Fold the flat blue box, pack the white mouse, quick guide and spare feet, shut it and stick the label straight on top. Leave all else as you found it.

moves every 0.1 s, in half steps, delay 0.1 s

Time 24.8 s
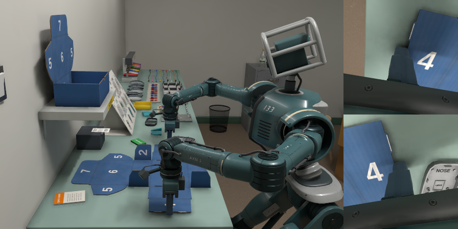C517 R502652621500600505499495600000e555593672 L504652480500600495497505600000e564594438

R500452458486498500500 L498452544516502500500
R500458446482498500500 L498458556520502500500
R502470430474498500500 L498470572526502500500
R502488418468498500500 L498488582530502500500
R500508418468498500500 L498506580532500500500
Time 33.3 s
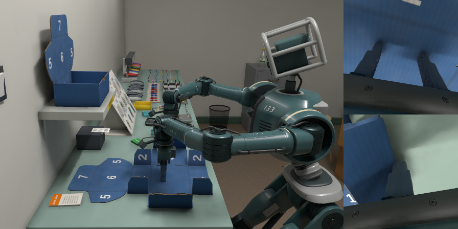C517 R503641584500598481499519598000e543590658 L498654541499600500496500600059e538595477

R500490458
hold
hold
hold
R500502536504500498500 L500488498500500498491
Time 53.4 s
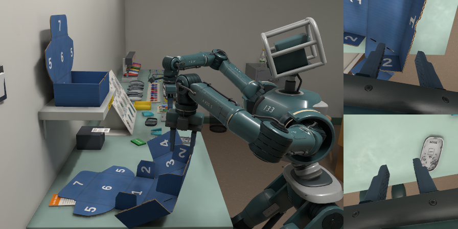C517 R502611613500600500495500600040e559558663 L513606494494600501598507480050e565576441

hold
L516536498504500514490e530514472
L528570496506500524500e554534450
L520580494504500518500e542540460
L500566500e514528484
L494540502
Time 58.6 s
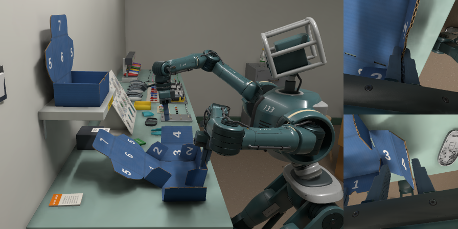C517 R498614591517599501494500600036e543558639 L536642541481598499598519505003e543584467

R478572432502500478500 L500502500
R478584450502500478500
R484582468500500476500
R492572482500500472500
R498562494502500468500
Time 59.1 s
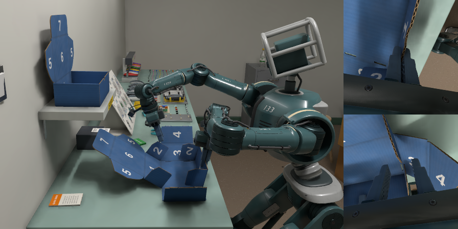C517 R494634576538592502494500600036e531576620 L536642541481598499598519505003e543584466

R500552498502500466500
R502532500502500478500
hold
hold
R498498502500500502464
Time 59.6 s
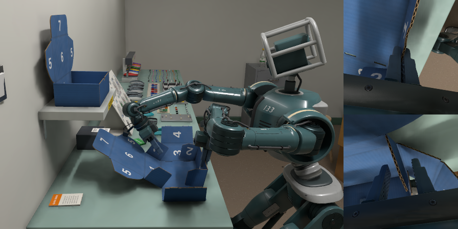C517 R494643575555583503494500600036e529586611 L536642541481598499598519505003e543584466

R498500500
R500500498
R500500498
hold
hold
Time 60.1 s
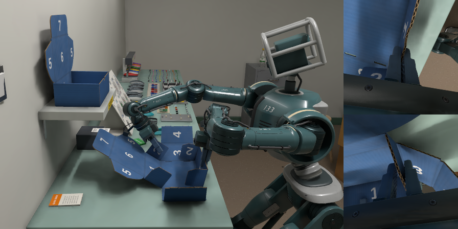C517 R494643575555584503494500600005e529586611 L536642541481598499598519505003e543584467

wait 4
R500500500
hold
R500500498
hold
hold
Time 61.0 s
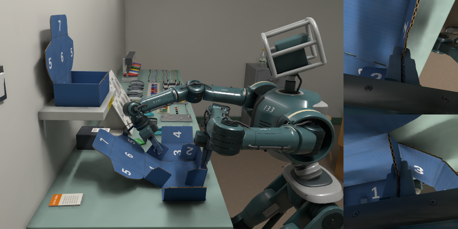C517 R494643575555584503494500600002e529586611 L536642541481598499598519505003e543584467

hold
L500500500500500498527
hold
hold
hold
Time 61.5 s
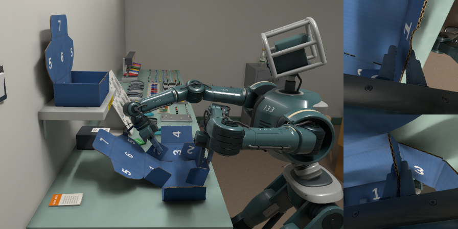C517 R494643575554584503494500600002e529586611 L536642541481598499598519505026e543584466

L500500500
hold
R502500500500500506500 L504478500500500500510
R510502500500500520500e508454548 L510436500
R516502500498500532500 L506418484500500496540
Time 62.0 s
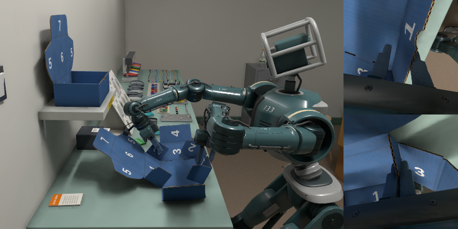C517 R494643574549587503494500600002e529582615 L537636541482598499598518505040e543581466

R518504502498500534500 L492432454500500488540
R516506500498498534500 L478462426502500478540
R516508500498498534500 L470484412502498472540
R516508500498500534500 L472518428500498478534
R516510500498500532500 L480554460500500490500e516528472
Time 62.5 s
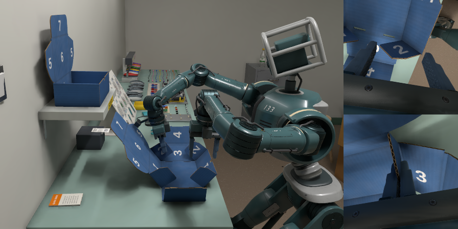C517 R498644575517599501494500600002e535569631 L532627524499600500600501506084e552582452

R516512498498498532500e522464524 L486564486
R516512498498498532500 L486544496
R516514498498500532500 L476518498
R516516500500500532500e514488520 L464498498
R514516498500498530500e510494518 L454494498
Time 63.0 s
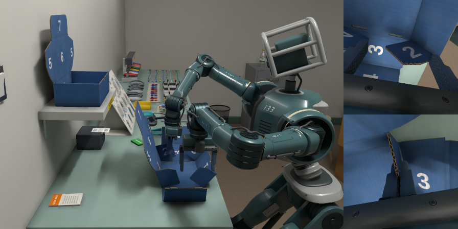C517 R502646575484599500495500600002e541561638 L527636522500600500600500506101e552586451

R514516498498498528500e506498512 L450498498
R514518498498498528500e502506510 L450504496
R514520498498498530500e496518512 L450510496
R510520498498498524500e492524510 L462514498
R506518496e488530506 L480510498
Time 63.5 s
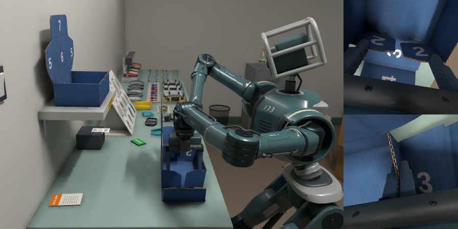C517 R504649575456590498495500600003e541562641 L515636521501600501600499506100e549586454

R504518496e490524506 L492508500498500502480
Re494514500
L496510502
hold
L502510502
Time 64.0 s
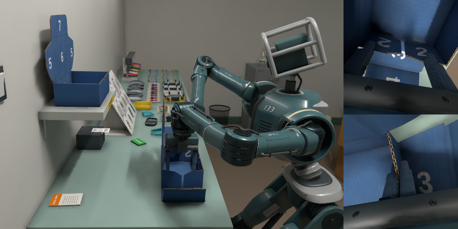C517 R504649575455589498495500600002e541563642 L514636522499600500600501506081e549586455

hold
L502508502
hold
L502508502502500498500
R504516496500498498524
R504512496
R512488498
R518438502
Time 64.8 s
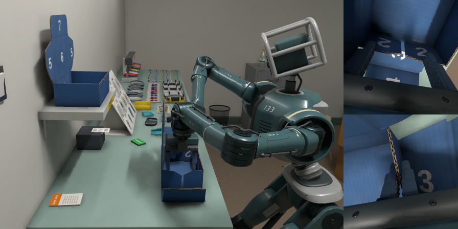C517 R505650575456590498494500600016e541563642 L514636522499600500600501506080e549586455

R528410504500500500480
R528406510500500496500
R524416524496500482500 L502508502500500500500
R518428544488500460500 L502506502500500502500
R512438560482498446500 L502506502500500504500
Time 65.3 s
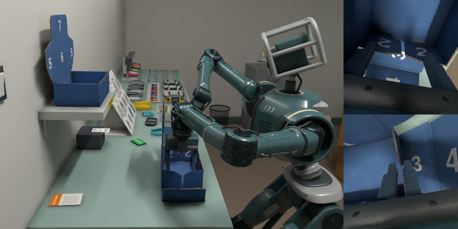C517 R512628579465593495494503600003e552557654 L514636522499600500600501506080e549586455

R508446568478498442500
R504460574476496452500
R496480582470496474500
R490504584466498492500e560562578
R488528576462500498500e564566570
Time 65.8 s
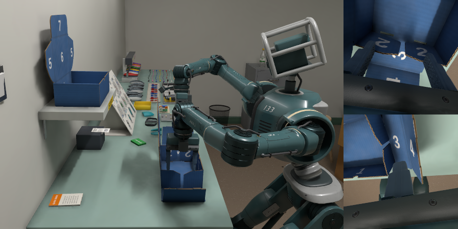C517 R513617598502596471496529596000e563570674 L514636522497600500600503506080e549586454

R490552546460502500500
R496576504460502498500
R500568482470500498500
R500534486486500500500
hold
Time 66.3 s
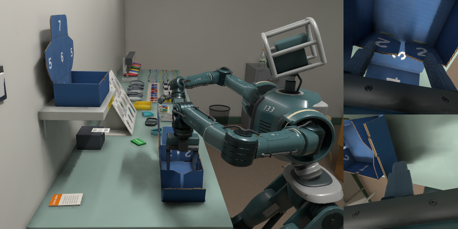C517 R511631605503582443497557582000e571584682 L514636522497600500600503506080e549586454

hold
hold
R500500480498498500500 L502508500500500498500
R500498460496498500510
R500490448490498498509
